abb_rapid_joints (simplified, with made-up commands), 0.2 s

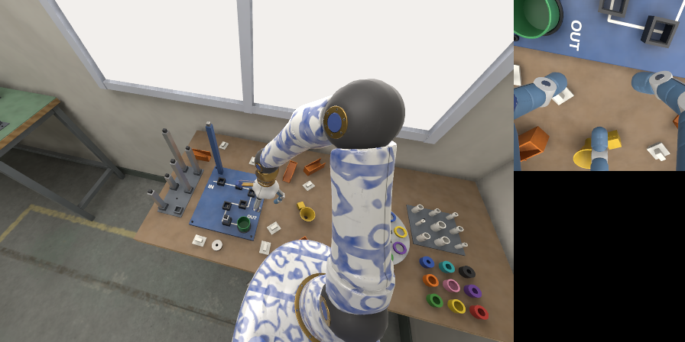R joints -21 32 18 124 -22 27 75, 359 223 103, 0 0 -100, 94 -33 0, 69, tips 0 -42 147, 37 21 147, -37 22 146. Torso joints 581. Base. Camera 10 168 814, 55 13 -82, 24 -97 0
MoveAbsJ [-20.5,32.0,18.4,124.3,-21.6,26.6,75.0], v10, fine, tool0;
g_MoveTo 69.0;
Set_thumb [0.0,-42.4,146.6];
Set_index [36.8,21.0,146.7];
Set_middle [-36.9,21.6,146.2];
Set_torso [580.7];
Set_base [0.0,0.0,0.0];

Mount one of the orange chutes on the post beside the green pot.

MoveAbsJ [-13.2,33.8,19.1,120.3,-21.5,29.2,66.5], v300, fine, tool0;
g_MoveTo 69.2;
Set_thumb [0.0,-42.5,146.5];
Set_index [36.6,20.8,146.7];
Set_middle [-37.2,21.7,146.2];
Set_base [0.1,0.0,0.0];
